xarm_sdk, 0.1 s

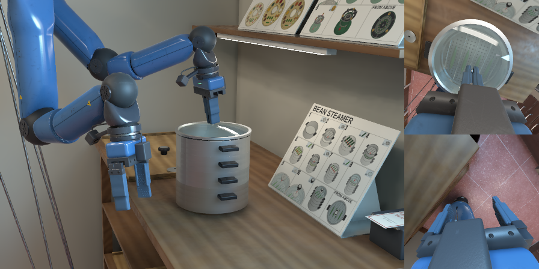R 251 -515 171, 8 -15 -98, -60 -80 7, 94. L 552 -155 252, 17 3 -99, 18 -98 0, 5. Base. Camera 39 -1585 559, 31 92 -23, 95 -32 1
right.set_servo_cartesian([251.3, -515.5, 170.8, 175.8, -9.2, -36.3])
right.set_gripper_position(850)
left.set_servo_cartesian([552.4, -155.4, 251.9, -179.9, -9.7, 10.4])
left.set_gripper_position(44)
base.move(0.0, 0.0, 0.0)

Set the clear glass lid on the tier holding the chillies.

right.set_servo_cartesian([251.0, -515.4, 170.9, 175.8, -9.2, -36.3])
left.set_servo_cartesian([551.7, -155.0, 251.1, -179.8, -9.7, 10.4])
left.set_gripper_position(1)
